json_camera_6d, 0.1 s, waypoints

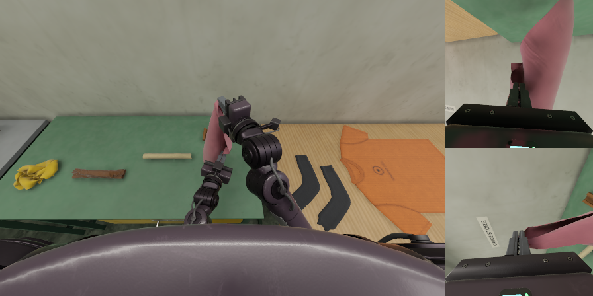R -1 -138 444, -41 -69 59, 4 64 77, 2. L 4 27 632, 27 -68 68, -95 -30 7, 2. Base. Head 0 56. Camera 1643, 0 -56 -83
{"right": {"position": [-0.001, -0.138, 0.444], "rotation": [0.913, -0.335, 0.233, 0.037, 0.636, 0.770], "gripper": 0.002}, "left": {"position": [0.004, 0.027, 0.632], "rotation": [-0.157, 0.665, 0.730, -0.950, -0.303, 0.072], "gripper": 0.002}, "base": [0.000, 0.000, 0.000], "head": [-0.002, 0.978]}

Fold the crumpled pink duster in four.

{"right": {"position": [0.019, -0.123, 0.458], "rotation": [0.928, -0.304, 0.215, 0.043, 0.660, 0.750], "gripper": 0.000}, "left": {"position": [-0.016, 0.016, 0.615], "rotation": [-0.368, 0.604, 0.707, -0.889, -0.452, -0.077], "gripper": 0.001}, "base": [0.000, 0.000, 0.000], "head": [-0.002, 0.973]}
